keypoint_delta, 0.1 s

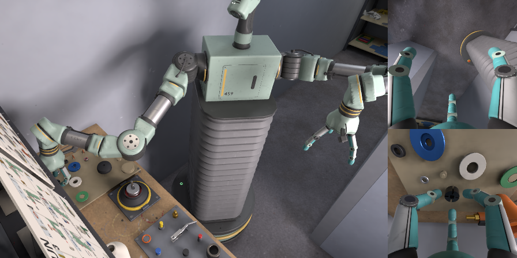R -480 894 618, -13 98 -13, 29 -9 -95, 48, tips 0 -32 147, 27 16 147, -28 16 146. L 492 668 637, 0 100 0, -99 0 -13, 142, tips 0 82 147, 71 -41 147, -71 -41 147. Base. Camera 929, 4 69 72, 100 -5 0

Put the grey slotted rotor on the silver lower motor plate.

R493516493516499511513505519t500500500i500500500m500500500 L500500500500500500500500500 B500500500
